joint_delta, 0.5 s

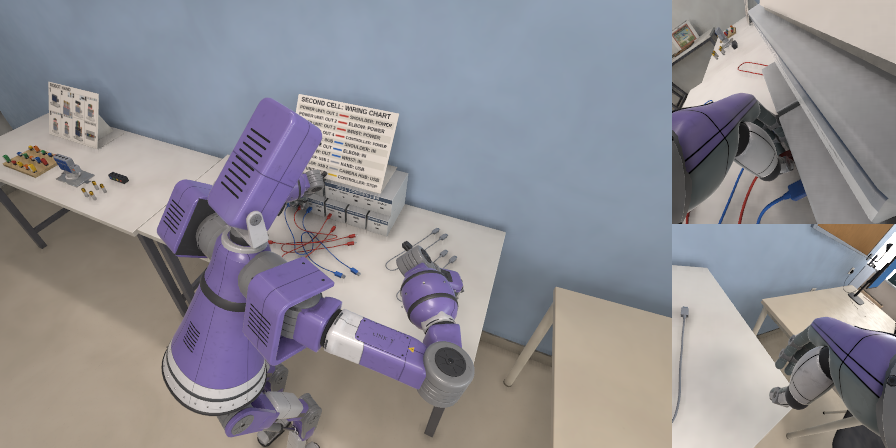R joints 93 72 -79 127 42 -86 97, 469 -305 192, 8 6 -100, 78 -62 3, 25, tips 15 26 125, 24 67 125, 7 67 125, -10 40 66. L joints 70 43 -56 68 29 -102 130, 524 433 41, 11 4 -99, 35 -93 0, 7, tips 12 -35 124, 26 -57 125, 7 -58 126, -10 -43 56. Torso joints 467. Base. Camera -184 -594 1113, 48 54 -69, 73 -68 -3

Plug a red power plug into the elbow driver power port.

R500500500500500500500501t500500500i500500500m500499500r500500500 L500500500500500500498510t500507500i500492500m500493500r500500502 B500500500
